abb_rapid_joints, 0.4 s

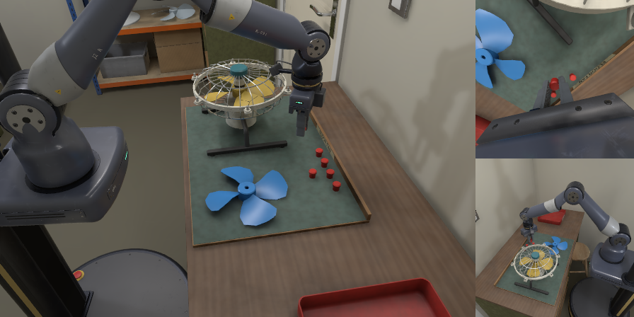R joints -10 56 59 0 65 34, 628 106 942, 0 0 -100, 40 92 0, 18. Torso joints 553. Base. Camera 474 -633 1465, -1 77 -64, 100 -2 -4
MoveAbsJ [-10.5,56.1,59.0,0.2,65.0,33.8], vmax, fine, tool0;
g_MoveTo 18.4;
Set_torso [552.6];
Set_base [0.0,0.0,0.0];

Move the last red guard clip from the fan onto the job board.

MoveAbsJ [-8.9,65.2,55.5,0.1,59.0,32.2], vmax, fine, tool0;
g_MoveTo 0.4;
